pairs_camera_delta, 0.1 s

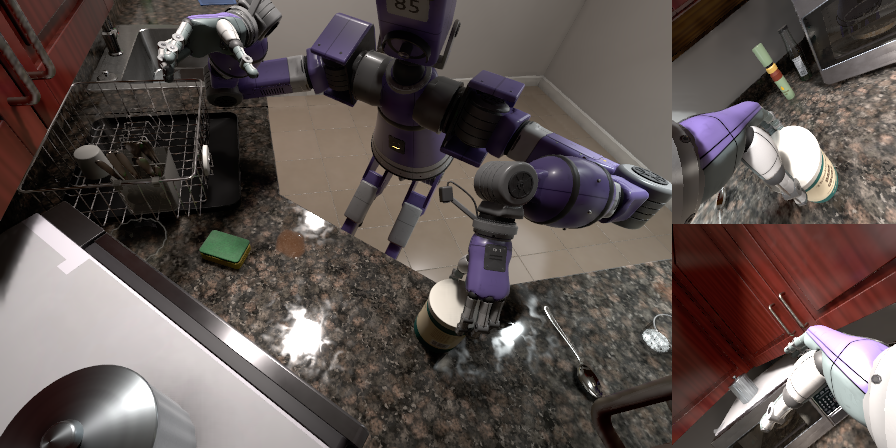R -185 -236 503, 27 86 -43, -90 6 -43, 96, tips 15 -12 123, 21 106 124, 4 106 125, -13 107 122. L 218 141 595, -10 67 73, 9 -73 68, 92, tips 15 10 124, 21 -98 125, 4 -97 125, -12 -90 122. Camera 667, 7 -62 -78

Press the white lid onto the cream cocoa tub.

R: position x=+0 y=+0 z=+0 | L: position x=+2 y=+2 z=+0 rotation rx=+0.3 ry=-0.5 rz=+0.5 grip=-15 thumb thumb_x=+2 thumb_y=-51 thumb_z=+0 index index_x=+0 index_y=+32 index_z=+0 middle middle_x=+0 middle_y=+17 middle_z=-1 ring ring_x=+1 ring_y=+6 ring_z=+0
